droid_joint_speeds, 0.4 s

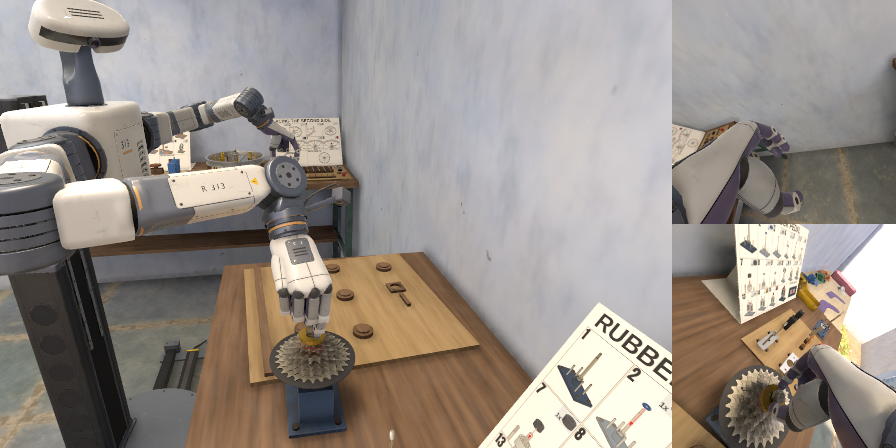R joints 97 69 -99 106 57 -98 106, 526 -453 164, 0 1 -100, 32 -95 -1, 11, tips 15 27 125, 15 61 125, 7 45 63, -10 43 56, -22 42 51. L joints 91 79 -76 129 63 -93 77, 467 361 237, 1 -1 -100, -86 -50 -1, 55, tips 15 -12 124, 24 -82 125, 7 -82 125, -10 -40 66, -21 -39 59. Torso joints 681. Base. Camera 513 -962 526, 9 93 -36, 100 -9 0

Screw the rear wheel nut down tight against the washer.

[-0.08, 0.52, 0.13, 0.10, 0.31, 1.30, -2.12, 0.85, 0.001, 0.002, 0.000, 0.000, 0.006, 0.000, 0.000, -0.003, 0.018, 0.001, -0.004, 0.021, 0.001, -0.007, 0.015, 0.00, 0.00, 0.00, -0.01, 0.00, 0.00, 0.00, 0.42, 0.000, 0.000, 0.000, 0.000, 0.000, 0.000, 0.000, 0.000, 0.000, 0.000, 0.000, 0.000, 0.000, 0.000, 0.000, -0.001, 0.000, 0.000, 0.000]
